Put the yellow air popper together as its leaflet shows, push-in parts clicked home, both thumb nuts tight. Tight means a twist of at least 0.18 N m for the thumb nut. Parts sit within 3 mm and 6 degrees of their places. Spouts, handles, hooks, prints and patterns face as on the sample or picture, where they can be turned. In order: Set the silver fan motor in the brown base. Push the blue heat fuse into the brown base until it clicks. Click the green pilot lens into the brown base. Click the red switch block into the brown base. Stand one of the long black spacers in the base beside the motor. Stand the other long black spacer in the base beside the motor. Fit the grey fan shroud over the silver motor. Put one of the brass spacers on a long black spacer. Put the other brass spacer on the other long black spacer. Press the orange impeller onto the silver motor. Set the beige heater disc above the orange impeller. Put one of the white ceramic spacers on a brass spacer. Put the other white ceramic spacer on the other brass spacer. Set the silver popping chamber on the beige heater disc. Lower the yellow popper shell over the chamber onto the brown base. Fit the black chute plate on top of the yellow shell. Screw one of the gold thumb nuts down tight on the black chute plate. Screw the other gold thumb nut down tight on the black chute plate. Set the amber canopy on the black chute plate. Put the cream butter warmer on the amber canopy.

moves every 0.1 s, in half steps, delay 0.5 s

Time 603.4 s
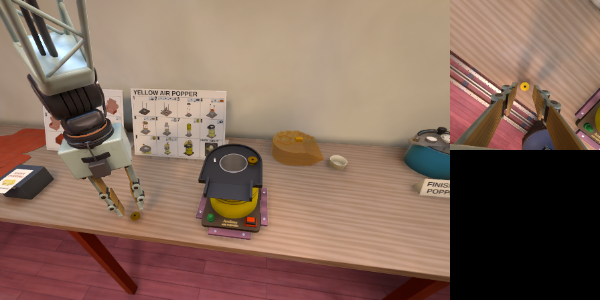C539 R428622340501600500593499537041e490456281

R500524500
R500534500
R500534500
R500530500
R500520500502500501460
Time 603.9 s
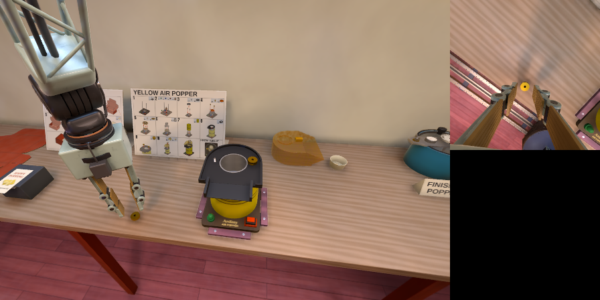C539 R428622340500600500593500537041e490456281

R500508500
hold
hold
hold
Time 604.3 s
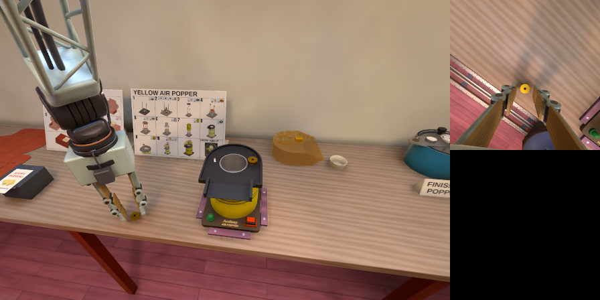C539 R428629340501600500593500537041e487460283

hold
R500496500
R502484501
R506468501500496500500
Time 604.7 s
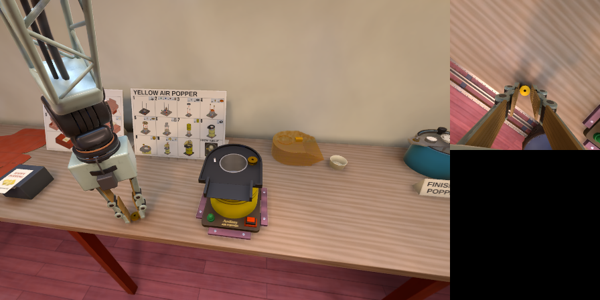C539 R428630340500600500593500537023e487460283

R524450506498484499500
R542438511498470499500
R558436515498458499500
R562440515498452499500
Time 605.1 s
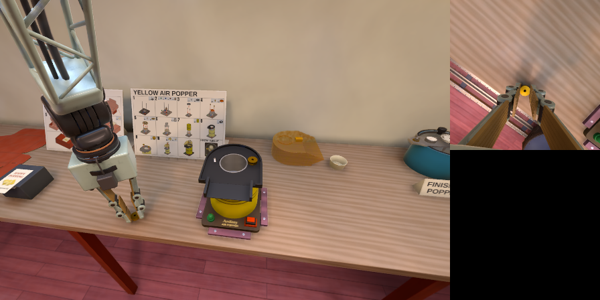C539 R428629340500600501593500537023e488460283

R565446519498448499500
R567448518499448497500
R567448518499450497500
R566448517499450497500
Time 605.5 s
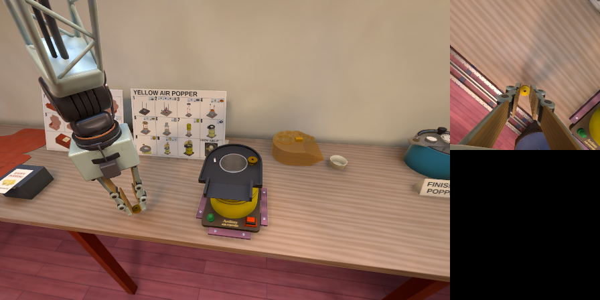C539 R434619341500600501586500551023e496451281

R567450518499450497500
R567450518500450496500
R567448518500448496500
R567448518499448497500
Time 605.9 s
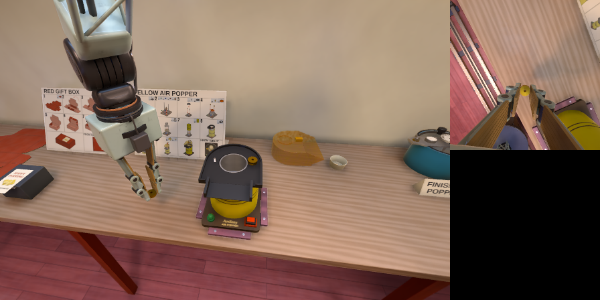C539 R450606346499600500556501583023e508441280

R567448520499450497500
R567450518499450497500
R566450517501450498500
R565452519501452498500
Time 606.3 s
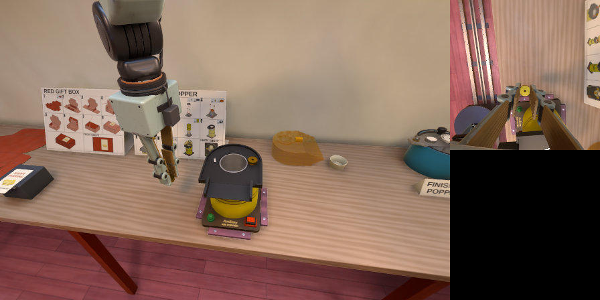C539 R463596349499600500526500596023e519434277

R559456516499462497500
R553468515499474497500
R536488510499486497500
R520506506
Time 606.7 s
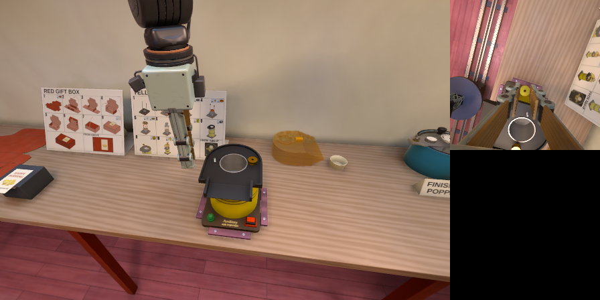C539 R477585353499600500488500599023e530427275

R505512503
R502504501501500498500
hold
hold
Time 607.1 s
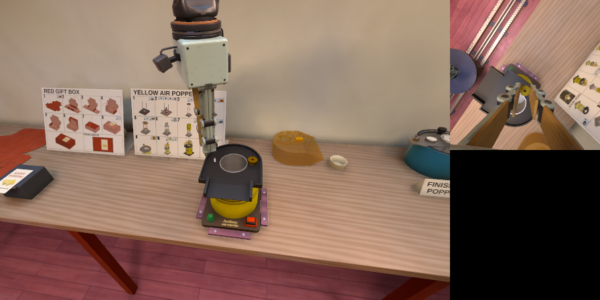C539 R489577356499600500463500593023e538423273

hold
R498514499
R498528499
R500534500
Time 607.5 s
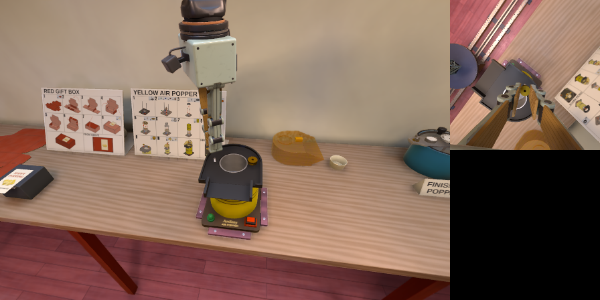C539 R491578357500600500462500593023e537424274

R500528500
R500522500
R500516500
R500508500
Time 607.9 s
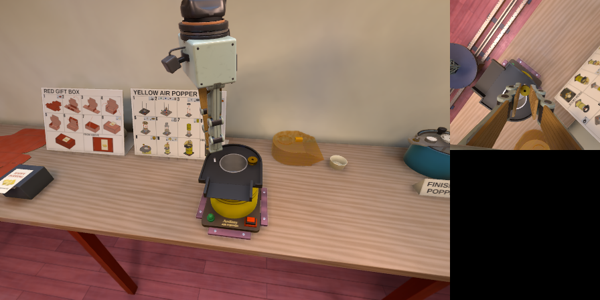C539 R491580357500600500463500593023e536425275

hold
hold
hold
R500504500
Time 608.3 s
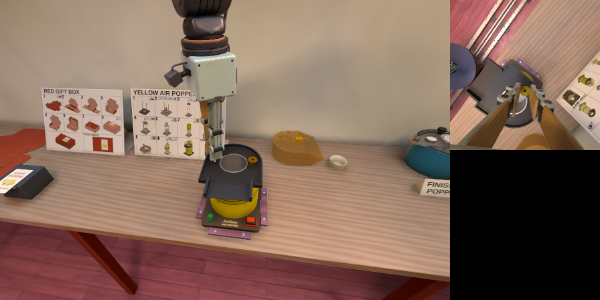C539 R491586357500600500463500593023e535427277

R500508500
hold
R500502500
hold
hold
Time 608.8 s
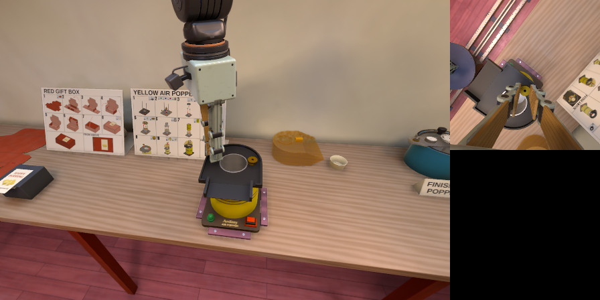C539 R491587357500600500463500593023e535427277

R500502500500534500500
R500502500500568500500
R500502500500582500500
R500502500500582500500
R500502500500584500500
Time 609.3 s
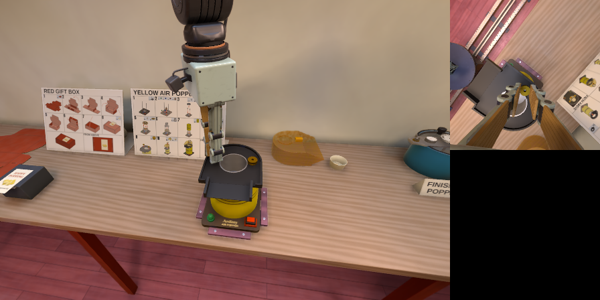C539 R491588357500600500463500593023e535427278

R500502500500584500500
R500502500500584500500
R500502500500584500500
R500502500500582500500
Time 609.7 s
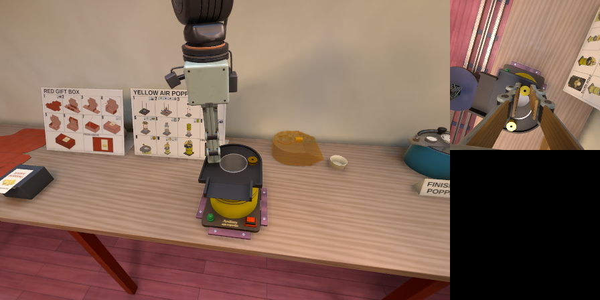C539 R491588357500600500516500599023e535427278

R500502500500582500500
R500502500500582500500
R500502500500584500500
R498502499500584500500
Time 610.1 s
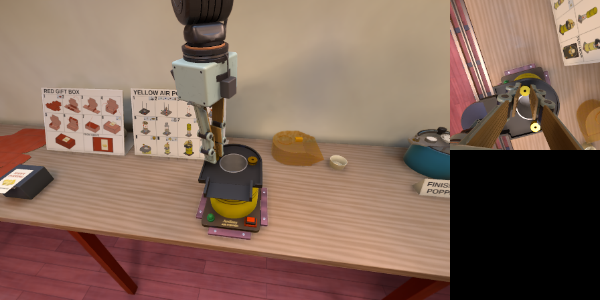C539 R491588357500600500571500570023e535427278

R498502499500582500500
R498502499500582500500
R500502500500582500500
R498502499500582500500
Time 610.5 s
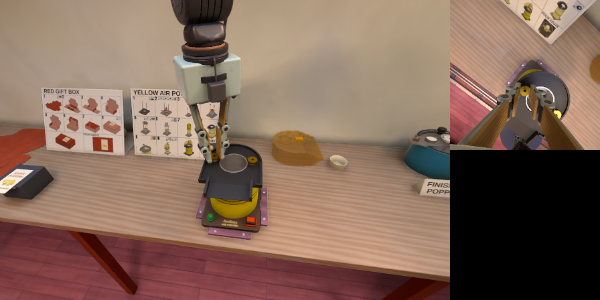C539 R491588357500600500599500516023e535427278

R498502499500582500500
R498502499500582500500
R498502499499582502500
R498502499499582502500
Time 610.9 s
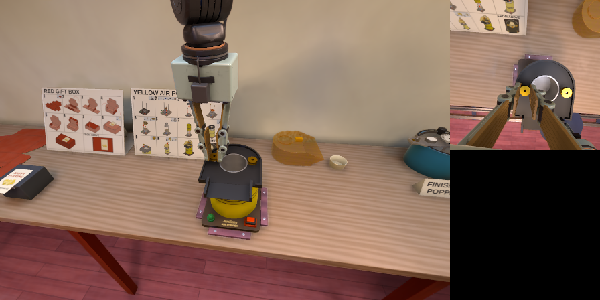C539 R491588357500600500590500456023e535427278

R498500499500582500500
R498500499500582500500
R498500499499584502500
R498500499499582502500
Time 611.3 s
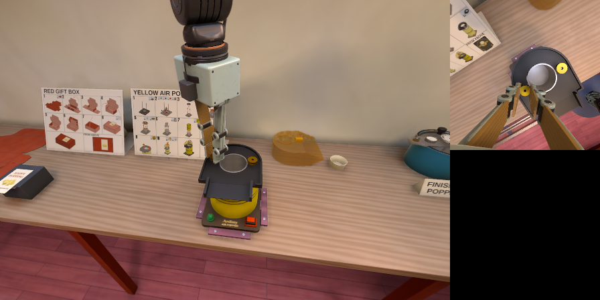C539 R491588357500600500548500412023e535427278

R498500499500582500500
R498500499500582500500
R498500499499582502500
R498500499500566500500
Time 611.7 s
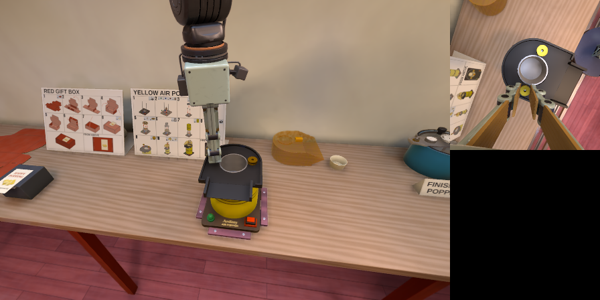C539 R491588357500600500488500401023e535427278

R498500499500534500500
hold
hold
R500500500500500500510
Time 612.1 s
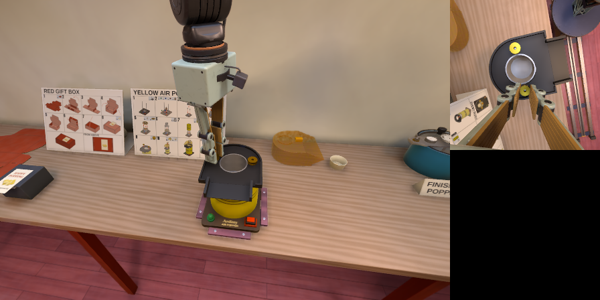C539 R491588357500600500433500426023e535427278

hold
hold
hold
R500500500500496500500
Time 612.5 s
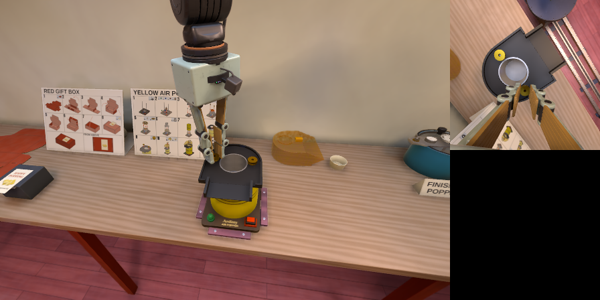C539 R491588356501600500422500437023e535427278

R500500500500470500500
R500500500500438500500
R500500500500422500500
R500500500499418502500
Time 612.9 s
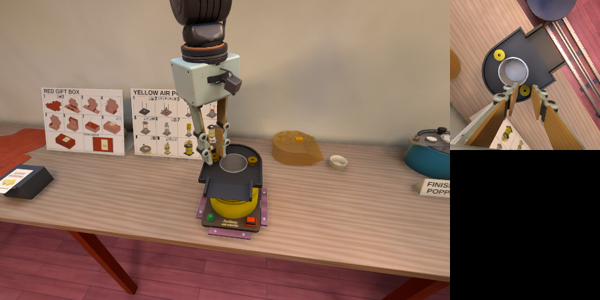C539 R491588356500600500422500437033e535427278

R500500500499418502500
R499500502500418500500
R498500499500418500500
R500500500500420500500
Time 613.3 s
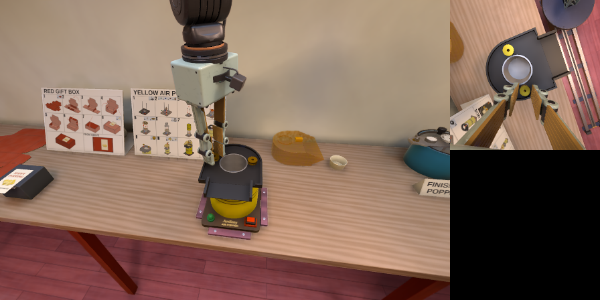C539 R491588356501600500451500413033e535427278

R500500500500420500500
R500500500500420500500
R500502500500420500500
R500500500500420500500
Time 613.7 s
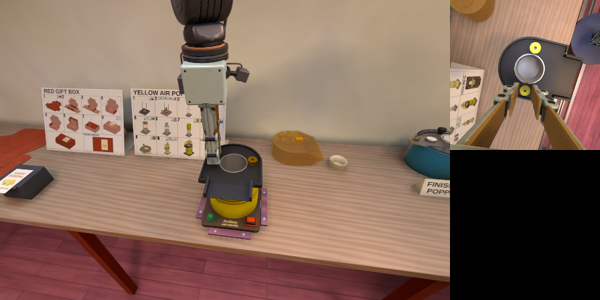C539 R491588356500600500518500402033e535427278

R500500500500418500500
R500500500500418500500
R500500500500420500500
R500500500500420500500
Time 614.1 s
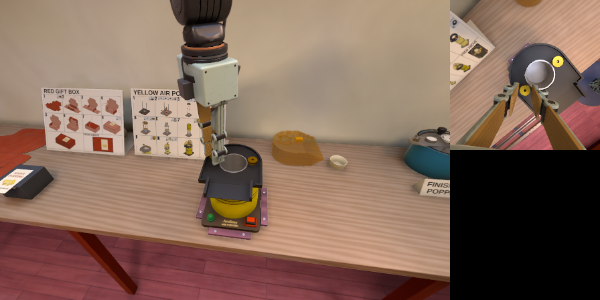C539 R491588356500600500565500424033e535427278

R500500500500420500500
R500500500500420500500
R500500500500418500500
R500500500500418500500
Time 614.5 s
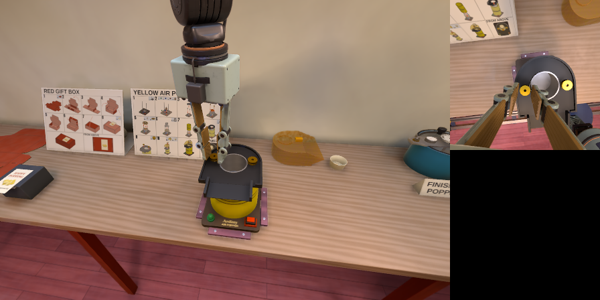C539 R491588357500600500597500475033e535427278

R500500500500420500500
R500500500500420500500
R500500500500418500500
R500500500500418500500
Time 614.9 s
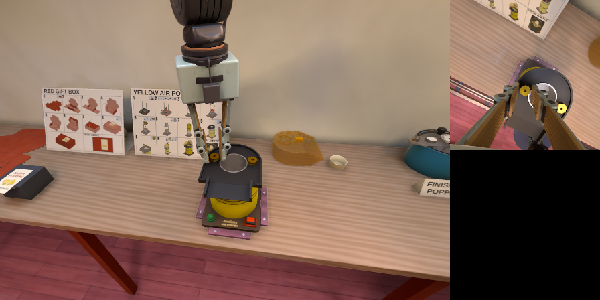C539 R491588356500600500591500542033e535427278

R500500500500420500500
R500500500500420500500
R500500500500418500500
R500500500500418500500
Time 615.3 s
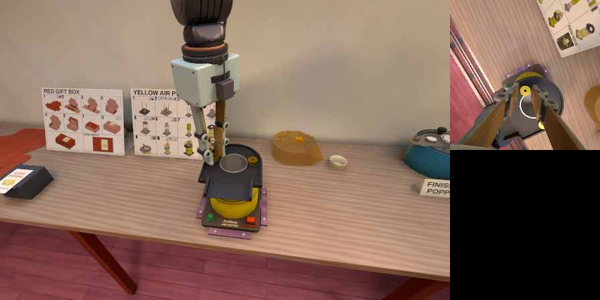C539 R491588356500600500550500586033e535427278

R500500500500420500500
R500500500500420500500
R500500500500420500500
R500500500500420500500
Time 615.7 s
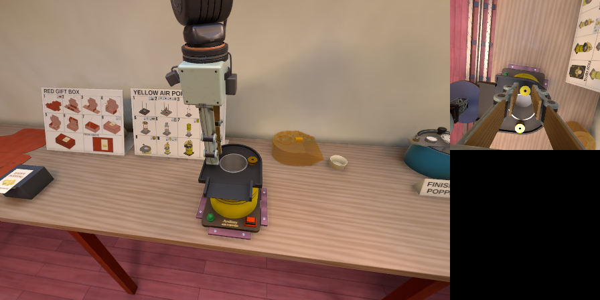C539 R491588356500600500499500600033e535427278

R500500500500418500500
R500500500500418500500
R500500500500420500500
R500500500500420500500
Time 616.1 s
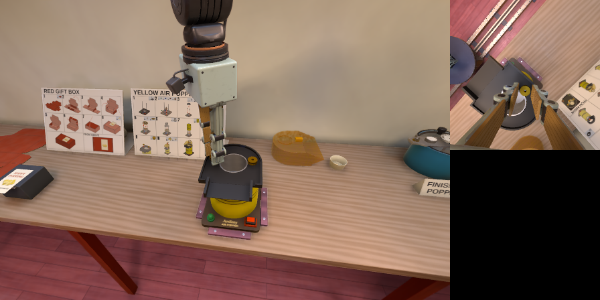C539 R491588356500600500443500582033e535427278

R500500500500420500500
R500500500500420500500
R500500500500422500500
R500500500500448500500
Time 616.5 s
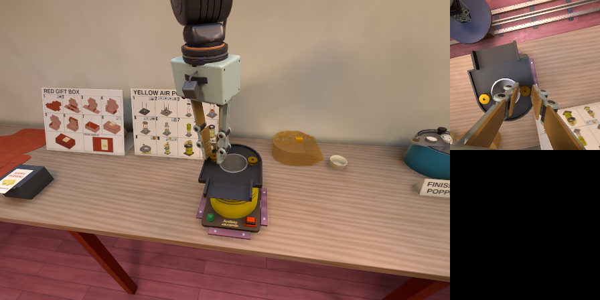C539 R491588356500600500406500534033e535427278

hold
hold
R500500500500502500467
hold
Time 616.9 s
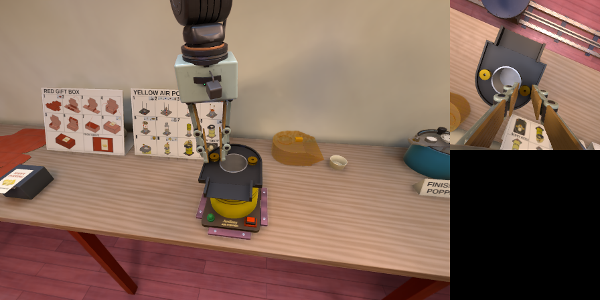C539 R491588356500600500405500470033e535427278

hold
hold
hold
hold
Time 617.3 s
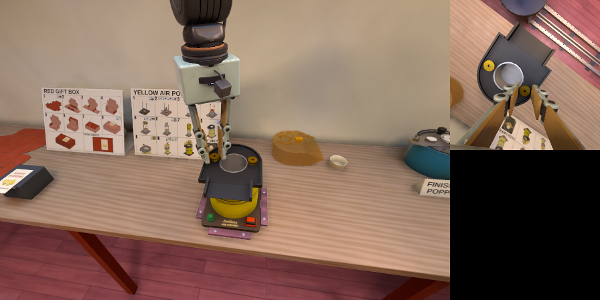C539 R491588356500600500405500467028e535427278

hold
hold
R500500500500534500500
R500500500500568500500
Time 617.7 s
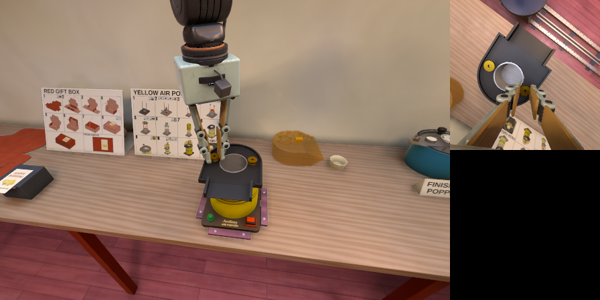C539 R491588357500600500405500468024e535427278

R500500500500580500500
R500500500500580500500
R500500500500580500500
R500500500500582500500
R500500500500582500500
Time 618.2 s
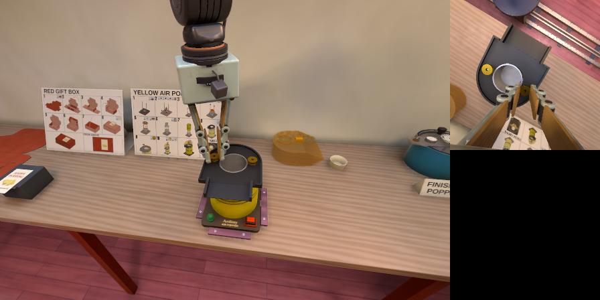C539 R491588357500600500400500499024e535427278

R500500500500580500500
R500500500500580500500
R500500500500582500500
R500500500500582500500
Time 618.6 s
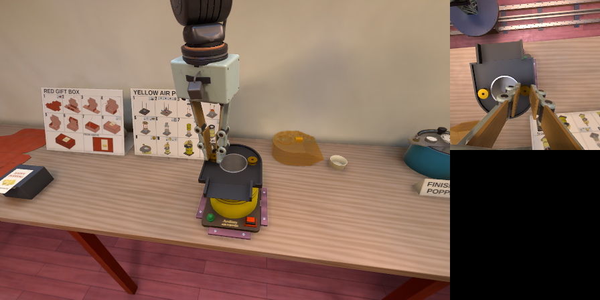C539 R491588357500600500413500550024e535427278

R500500500500580500500
R500500500500580500500
R500500500500582500500
R500498500500582500500
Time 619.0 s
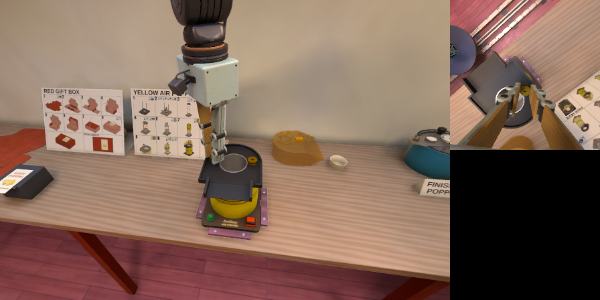C539 R491588357500600500457500590024e535427278

R500498500500580500500
R500498500500580500500
R500498500500582500500
R500498500500582500500
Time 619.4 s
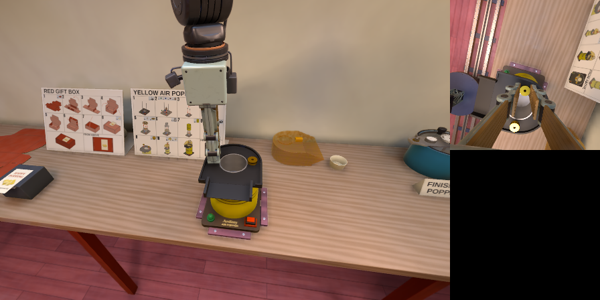C539 R491588357500600500524500597024e535427278

R500498500500580500500
R500498500500580500500
R500498500500582500500
R500498500500582500500
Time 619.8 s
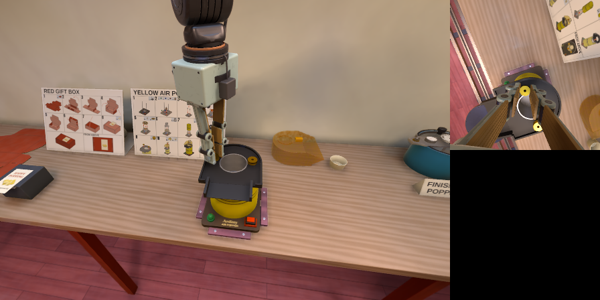C539 R491588357500600500570500571024e535427278

R500498500500580500500
R498498499500580500500
R498498499500582500500
R500498500500582500500
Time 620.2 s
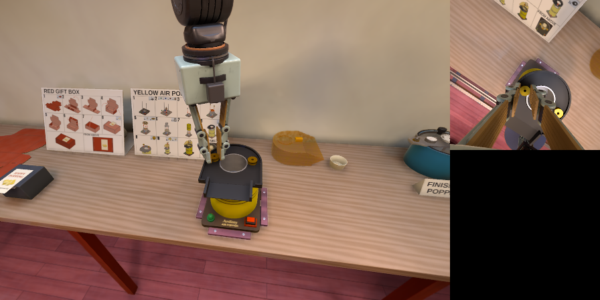C539 R491588357500600500599500511024e535427278

R500498500500580500500
R500498500500580500500
R498498499500582500500
R498498499500580500500
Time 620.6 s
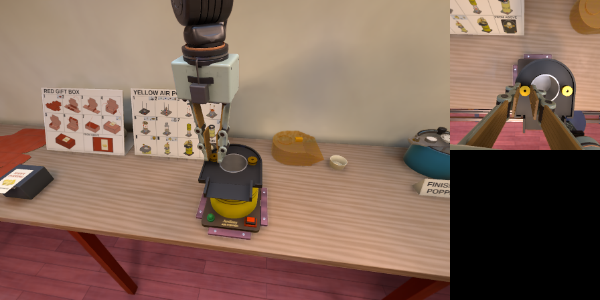C539 R491588357500600500588500452024e535427278

R498498499500580500500
R500498500500582500500
R500498500499582502500
R500498500499580502500
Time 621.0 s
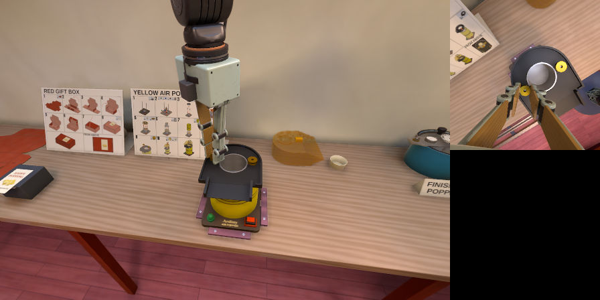C539 R491588357500600500544500410024e535427278

R498498499500580500500
R498498499500582500500
R498498499499582502500
R500498500499576502500
